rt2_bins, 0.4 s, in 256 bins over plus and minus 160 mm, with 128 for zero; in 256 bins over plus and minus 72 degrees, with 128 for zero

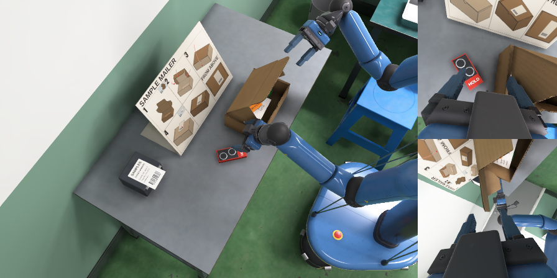R 568 -96 1083, 31 87 -40, -79 0 -61, 56. L 616 179 896, 58 -10 -81, 0 -99 13, 94. Base. Camera 375 766 2180, 24 -36 -90, -87 -50 -3

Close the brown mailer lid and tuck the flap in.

0 138 152 118 128 128 128 102 128 128 126 128 128 128 0 128 128 128
